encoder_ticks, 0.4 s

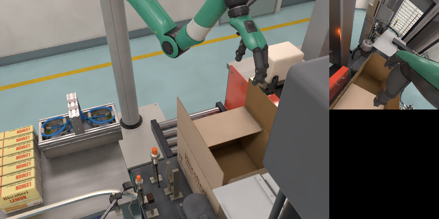R joints -29 45 102 -18 -114 17, 686 289 452, -2 0 -100, 100 0 -2, 111, tips 21 -8 153, 30 123 155, 6 125 155. Camera 1384 -224 1043, -70 22 -68, 33 94 -4
1720,2563,3209,1844,751,2237,111,21,-8,153,30,123,155,6,125,155

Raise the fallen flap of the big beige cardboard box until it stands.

1767,2526,3127,1916,768,2251,83,21,6,153,30,111,155,6,112,154
